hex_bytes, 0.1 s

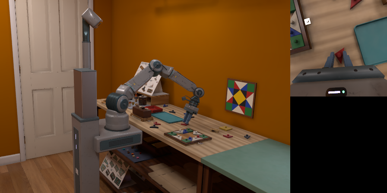R 299 578 1877, -37 92 -15, -37 0 93, 28. Base. Camera 604, 1 21 98, 100 -2 0

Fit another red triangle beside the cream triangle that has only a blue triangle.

7FF802806800800800FFF800800800
